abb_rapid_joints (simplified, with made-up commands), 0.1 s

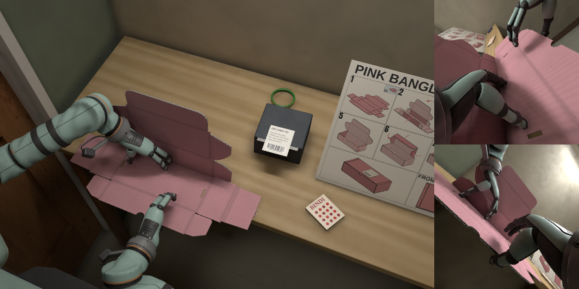R joints 30 29 -72 121 -17 -106 114, 413 -51 798, 65 -1 -76, 76 0 65, 57, tips 13 4 105, 18 74 105, 3 74 105. L joints 48 27 -31 89 90 -88 -10, 516 52 793, 1 -2 -100, -21 98 -2, 81, tips 12 8 104, 17 -85 105, 4 -86 104. Torso joints 202. Base. Camera 70 -379 1743, 49 26 -83, 40 -92 -5
T_ROB_R: MoveAbsJ [29.8,28.7,-71.5,121.4,-17.1,-105.6,114.1], v10, fine, tool0;
T_ROB_R: g_MoveTo 56.7;
T_ROB_R: Set_thumb [12.8,4.4,104.6];
T_ROB_R: Set_index [17.7,73.6,105.3];
T_ROB_R: Set_middle [3.4,73.7,105.2];
T_ROB_L: MoveAbsJ [47.8,27.1,-31.2,88.8,90.2,-87.7,-10.3], v10, fine, tool0;
T_ROB_L: g_MoveTo 80.6;
T_ROB_L: Set_thumb [12.5,8.0,104.0];
T_ROB_L: Set_index [17.3,-85.2,105.0];
T_ROB_L: Set_middle [3.5,-85.5,104.0];
Set_torso [201.6];
Set_base [0.0,0.0,0.0];

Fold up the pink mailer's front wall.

T_ROB_R: MoveAbsJ [31.6,27.5,-65.2,126.5,-4.8,-109.3,107.8], v300, fine, tool0;
T_ROB_R: g_MoveTo 45.8;
T_ROB_R: Set_thumb [12.9,4.7,104.6];
T_ROB_R: Set_index [17.7,73.8,105.3];
T_ROB_R: Set_middle [3.4,73.9,105.2];
T_ROB_L: MoveAbsJ [47.8,26.7,-31.7,87.4,89.7,-87.8,-10.9], v60, fine, tool0;
T_ROB_L: g_MoveTo 79.9;
T_ROB_L: Set_thumb [13.2,6.6,104.4];
T_ROB_L: Set_middle [3.0,-85.1,105.2];
Set_base [0.1,0.1,0.0];
